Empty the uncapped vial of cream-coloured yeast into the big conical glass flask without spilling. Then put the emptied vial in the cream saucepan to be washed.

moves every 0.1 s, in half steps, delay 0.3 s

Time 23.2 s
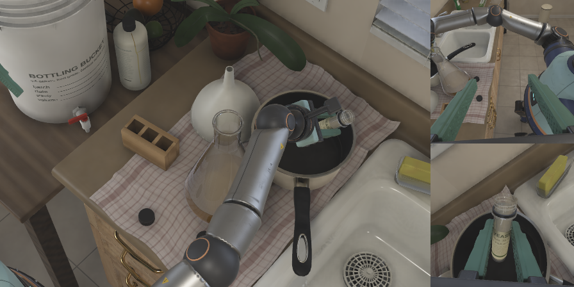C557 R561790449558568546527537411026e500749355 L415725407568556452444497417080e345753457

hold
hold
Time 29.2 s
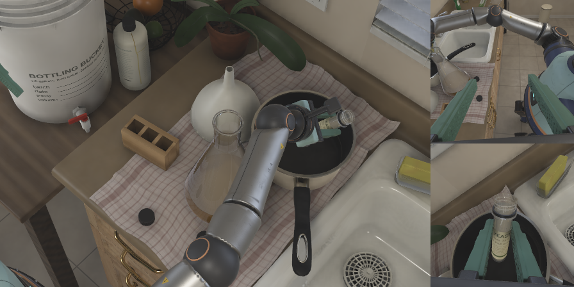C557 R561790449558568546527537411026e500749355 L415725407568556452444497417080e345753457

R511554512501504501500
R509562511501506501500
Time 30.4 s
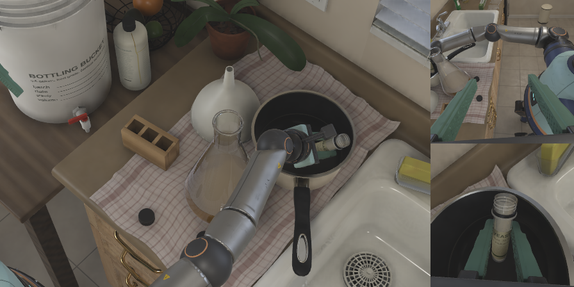C557 R563817453558568545523539411026e498766362 L415725407568556452444497417080e345753457

hold
hold
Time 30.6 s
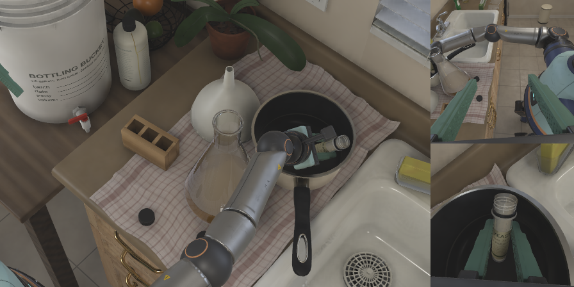C557 R563818453558568545523539411026e498766362 L415725407568556452444497417080e345753457

hold
hold
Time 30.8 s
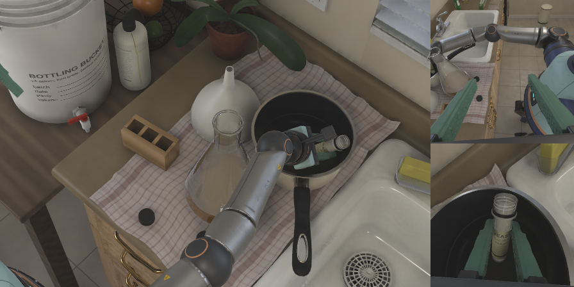C557 R563818453558568545523539411026e498766362 L415725407568556452444497417080e345753457

hold
hold
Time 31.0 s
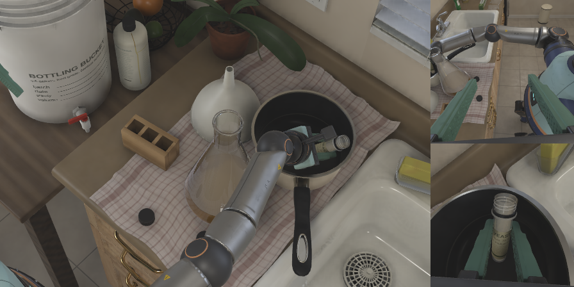C557 R563818453558568545523539411026e498766362 L415725407568556452444497417080e345753457

hold
hold
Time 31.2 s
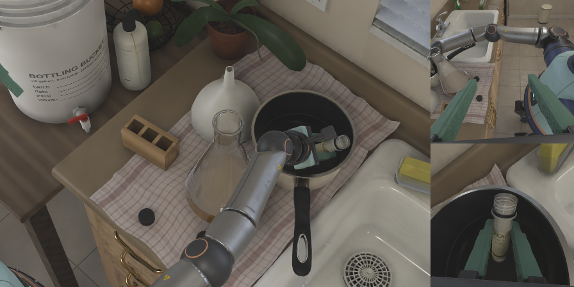C557 R563817453558568545523539411026e498766362 L415725407568556452444497417080e345753457

hold
hold
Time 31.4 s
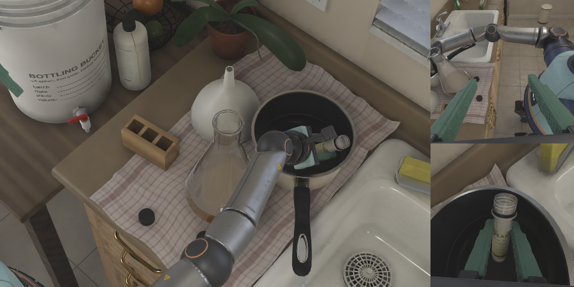C557 R563817453558568545523539411026e498766362 L415725407568556452444497417080e345753457

hold
hold
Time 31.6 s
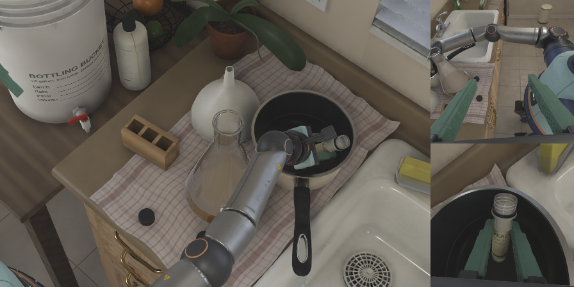C557 R563817453558568545523539411026e498766362 L415725407568556452444497417080e345753457

hold
hold
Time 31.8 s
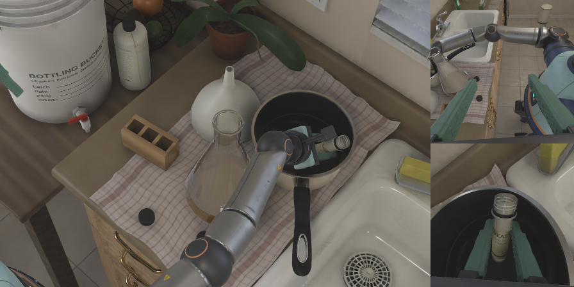C557 R563817453558568545523539411026e498766362 L415725407568556452444497417080e345753457

hold
hold
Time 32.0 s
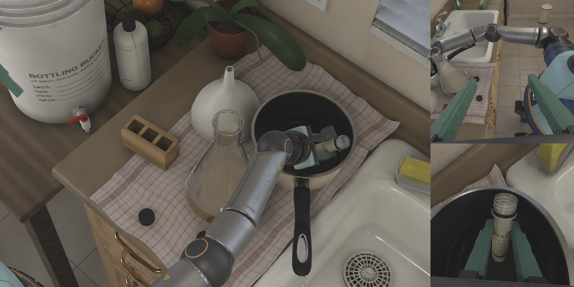C557 R563817453558568545523539411026e498766362 L415725407568556452444497417080e345753457

hold
hold
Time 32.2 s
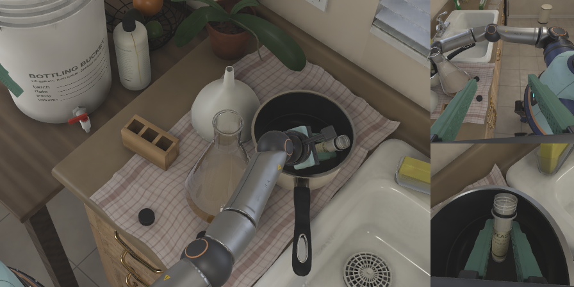C557 R563817453558568545523539411026e498766362 L415725407568556452444497417080e345753457

hold
hold
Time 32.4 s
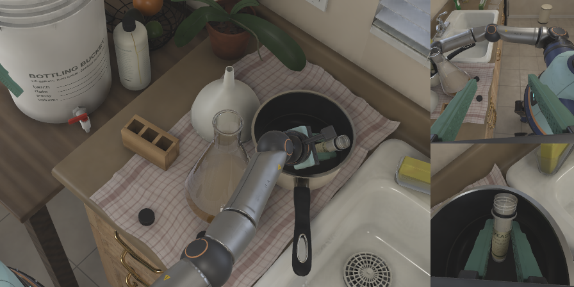C557 R563817453558568545523539411026e498766362 L415725407568556452444497417080e345753457

hold
hold
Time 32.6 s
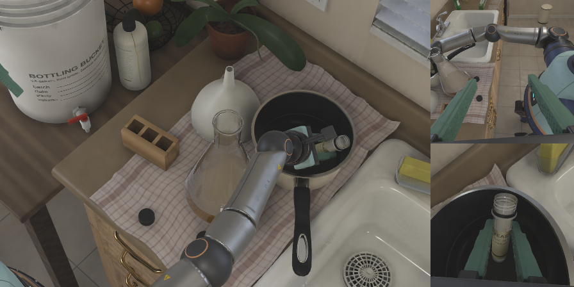C557 R563817453558568545523539411026e498766362 L415725407568556452444497417080e345753457

hold
hold
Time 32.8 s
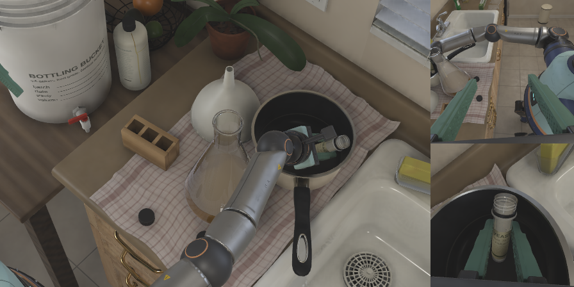C557 R563817453558568545523539411026e498766362 L415725407568556452444497417080e345753457

hold
R503504497500500503500
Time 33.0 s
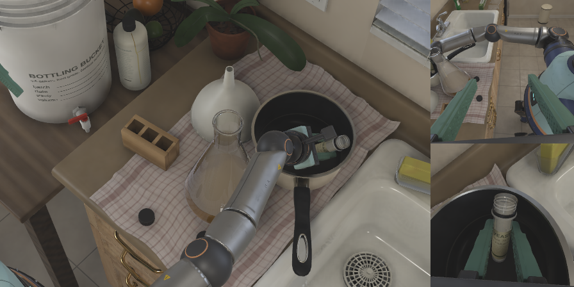C557 R563817453558568545523539411026e498766362 L415725407568556452444497417080e345753457

R504506496
R504506496
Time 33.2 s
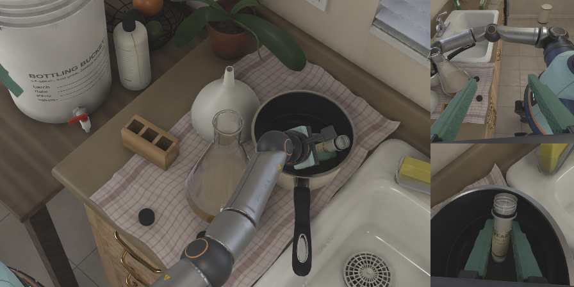C557 R563817453558568545523539411026e498766362 L415725407568556452444497417080e345753457

R501504499
R500504500
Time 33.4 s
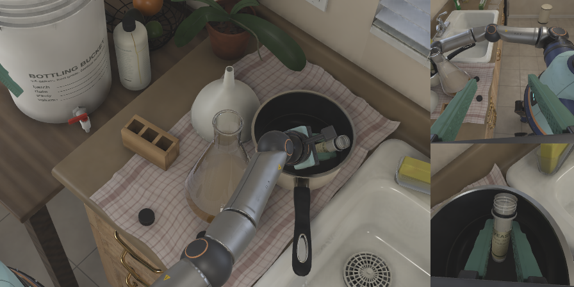C557 R564818453558568545523539411026e498766362 L415725407568556452444497417080e345753457

R500504500
hold
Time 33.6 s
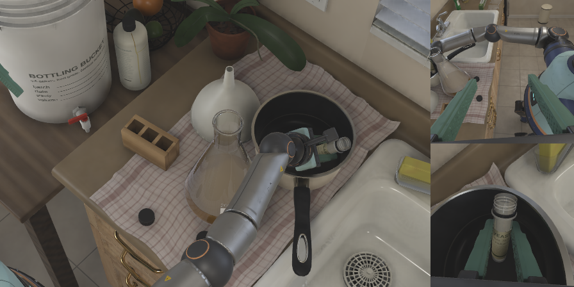C557 R564818452557569545523539411026e498767361 L415725407568556452444497417080e345753457

R500504500
R500506500
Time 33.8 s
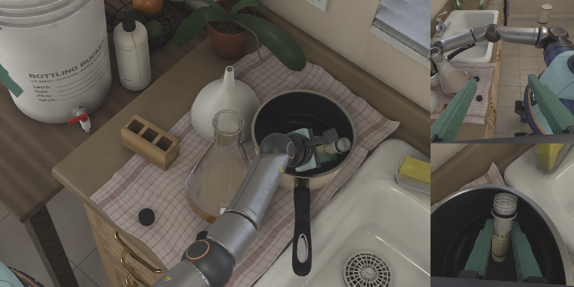C557 R564819452557569545523539411026e498767361 L415725407568556452444497417080e345753457

R500500500
hold
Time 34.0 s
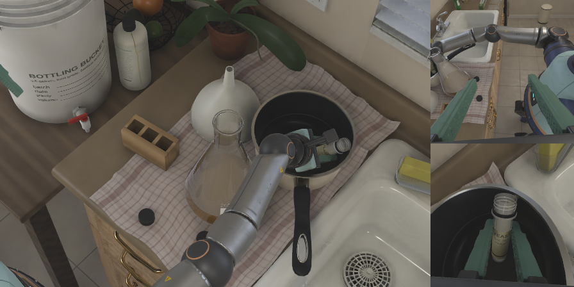C557 R564819452557568545523539411026e498767361 L415725407568556452444497417080e345753457

hold
hold
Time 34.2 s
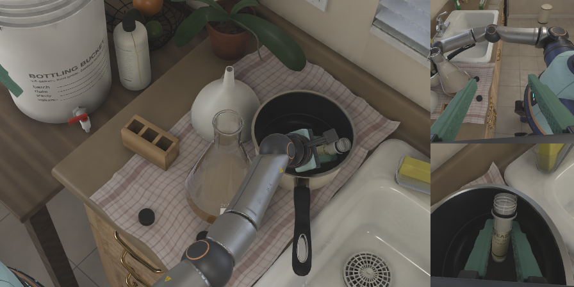C557 R564819452557568545523539411026e498767361 L415725407568556452444497417080e345753457

hold
hold
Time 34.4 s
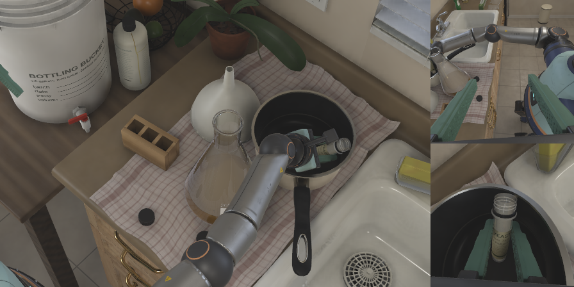C557 R564819452557569545523539411026e498767361 L415725407568556452444497417080e345753457

hold
hold
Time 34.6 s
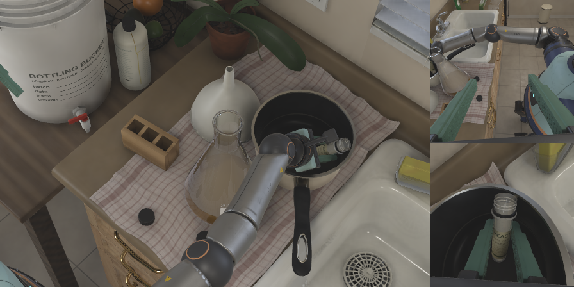C557 R564819452557569545523539411026e498767361 L415725407568556452444497417080e345753457

hold
hold
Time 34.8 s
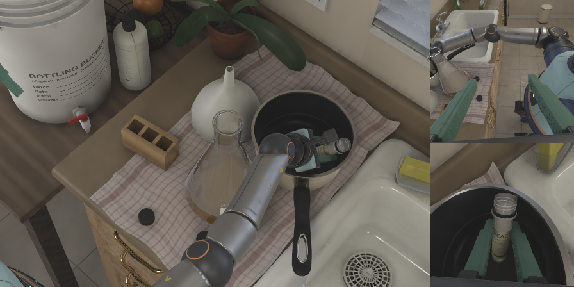C557 R564819452557569545523539411026e498767361 L415725407568556452444497417080e345753457

hold
R500500500500500500520
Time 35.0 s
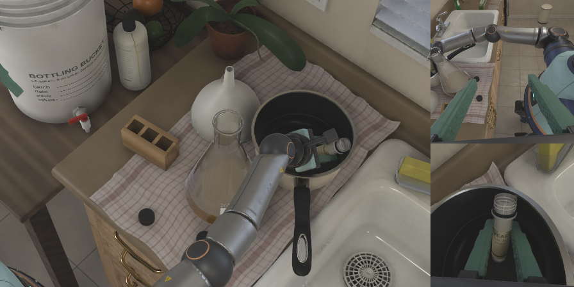C557 R564819452557569545523539411026e498767361 L415725407568556452444497417080e345753457

hold
hold
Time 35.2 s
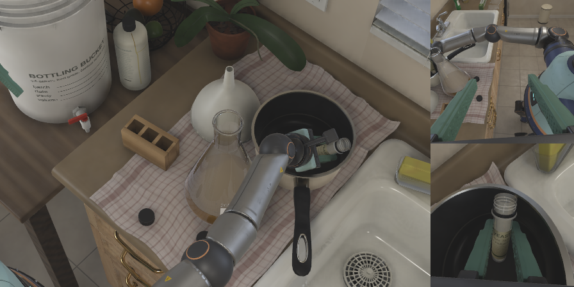C557 R564819452557569545523539411026e498767361 L415725407568556452444497417080e345753457

hold
R500498500
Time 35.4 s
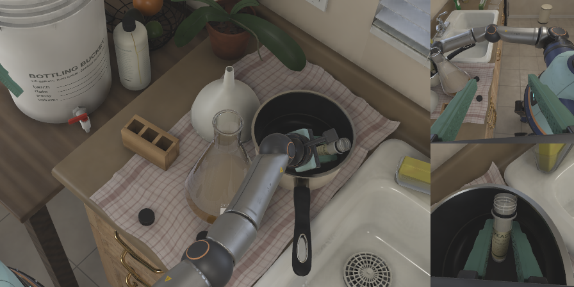C557 R564819452557569545523539411031e498767361 L415725407568556452444497417080e345753457

R496484496
R491468489
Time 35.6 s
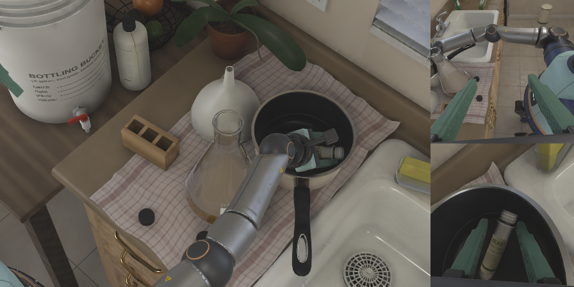C557 R564819452557569545523539411046e498767361 L415725407568556452444497417080e345753457

R488456484
R489450482
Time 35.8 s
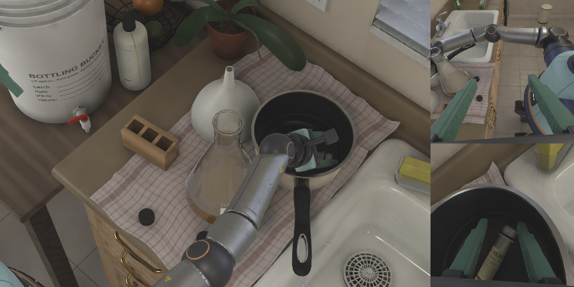C557 R564819452557569545523539411046e498767361 L415725407568556452444497417080e345753457

R492446485
R494440486
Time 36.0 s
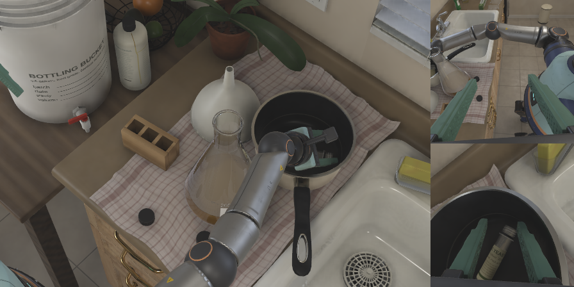C557 R563817451557568545523539411046e500763359 L415725407567556452444497417080e345753457

R495432488
R498428487e498462485
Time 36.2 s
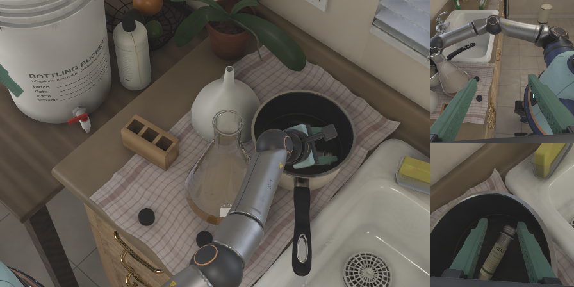C557 R562810449558568545523539411046e502758355 L415725407568556452444497417080e345753457

R501434493e493468496
R503446500
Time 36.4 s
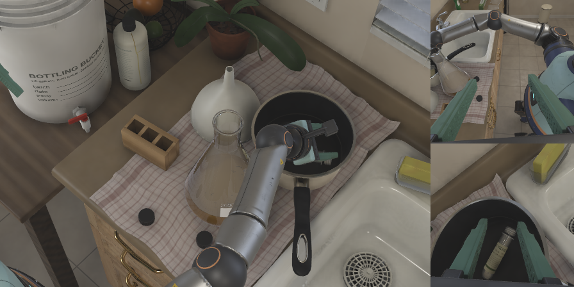C557 R561803448558568545523539411046e503754353 L415725407568556452444497417080e345753457

R503468503
hold
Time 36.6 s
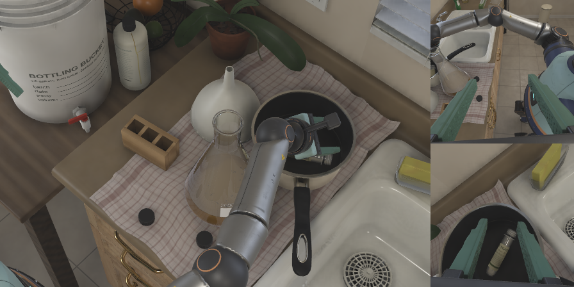C557 R561797446558568545523539411046e503750351 L415725407568556452444497417080e345753457

hold
hold
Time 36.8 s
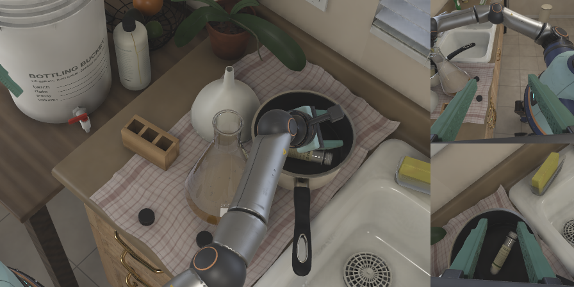C557 R561789446558568545523539411046e502748351 L415725407568556452444497417080e345753457

hold
hold
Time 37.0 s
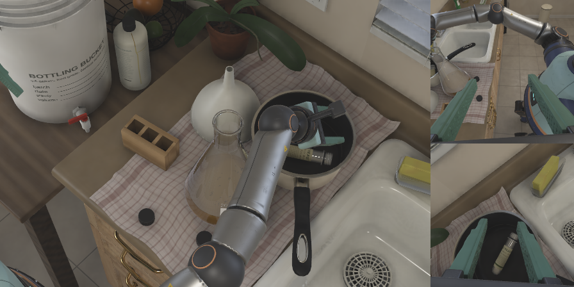C557 R562788446557569545523539411046e502748352 L415725407568556452444497417080e345753457

hold
hold
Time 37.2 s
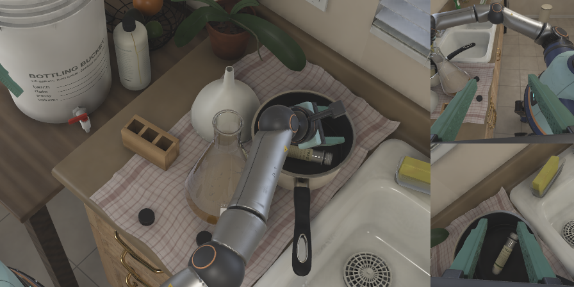C557 R562788446557569545523539411046e502748352 L415725407568556452444497417080e345753457

hold
hold
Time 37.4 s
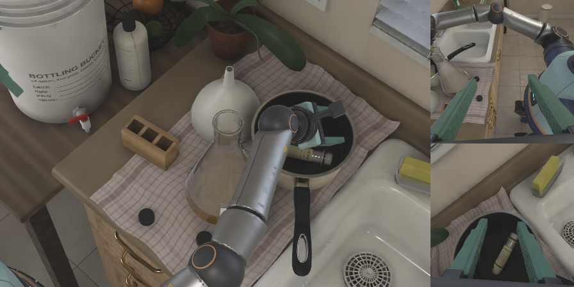C557 R562788446557569545523539411046e502748352 L415725407568556452444497417080e345753457

hold
hold
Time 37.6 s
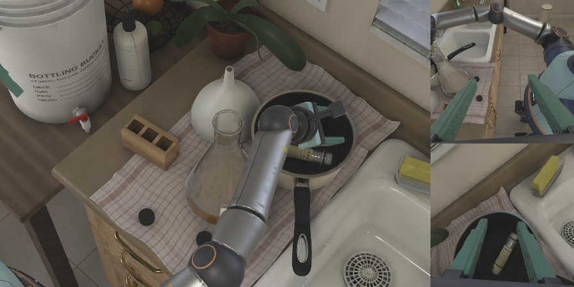C557 R562788446557569545523539411046e502748352 L415725407568556452444497417080e345753457

hold
hold
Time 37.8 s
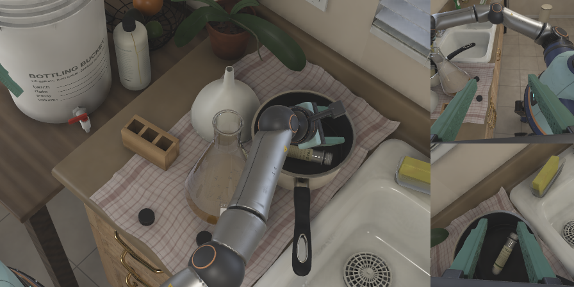C557 R562788446557569545523539411046e502748352 L415725407568556452444497417080e345753457

hold
hold
